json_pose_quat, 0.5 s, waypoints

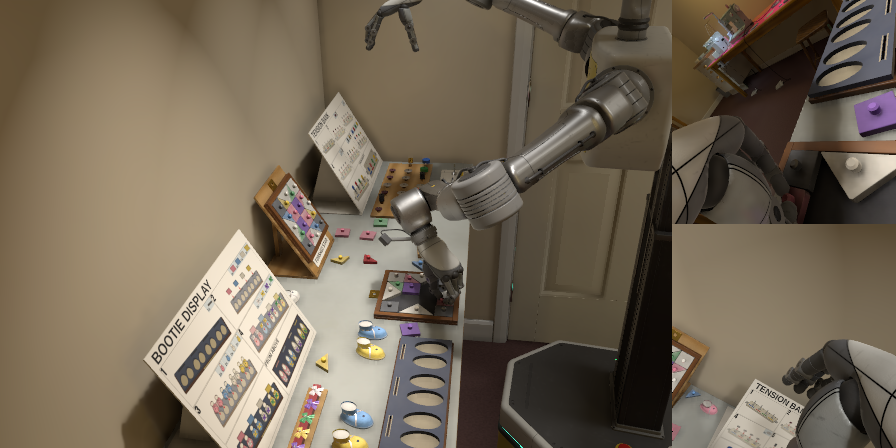R 625 -11 518, 5 0 -100, 100 0 5, 104, tips 9 -10 133, 25 112 135, 7 113 135, -11 113 131. L 403 389 19, -11 -5 -99, 79 -61 -6, 0, tips 18 -39 122, 19 -63 124, 7 -47 75, -11 -45 66. Camera 195 1583 880, 32 -82 -47, -94 -33 -6
{"right": {"position": [0.625, -0.011, 0.518], "rotation": [0.019, 0.706, 0.707, 0.019], "gripper": 0.104, "thumb": [0.009, -0.010, 0.133], "index": [0.025, 0.112, 0.135], "middle": [0.007, 0.113, 0.135], "ring": [-0.011, 0.113, 0.131]}, "left": {"position": [0.403, 0.389, 0.019], "rotation": [0.001, -0.894, -0.444, 0.060], "gripper": 0.000, "thumb": [0.018, -0.039, 0.122], "index": [0.019, -0.063, 0.124], "middle": [0.007, -0.047, 0.075], "ring": [-0.011, -0.045, 0.066]}}

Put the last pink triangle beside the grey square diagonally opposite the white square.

{"right": {"position": [0.624, -0.011, 0.518]}, "left": {"position": [0.404, 0.386, 0.040], "gripper": 0.012, "thumb": [0.017, -0.029, 0.122], "index": [0.018, -0.072, 0.123], "middle": [0.007, -0.047, 0.077], "ring": [-0.011, -0.044, 0.068]}}
